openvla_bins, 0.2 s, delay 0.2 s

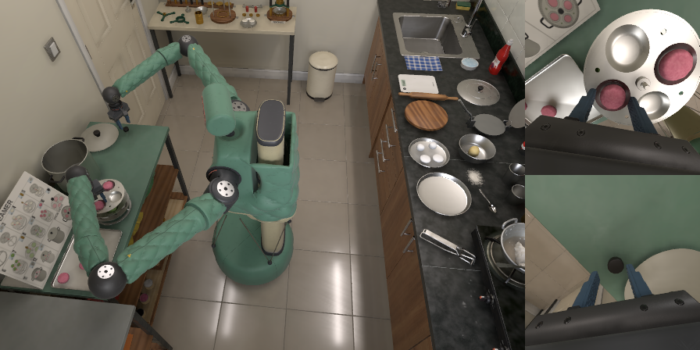R -777 -287 2031, 2 61 80, -50 69 -52, 48. L -743 129 1624, 2 60 80, 76 -53 37, 58. Base. Camera 2274, -2 -60 -80

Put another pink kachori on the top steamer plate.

128 135 134 128 128 128 112 123 149 104 128 128 128 133 128 128 128
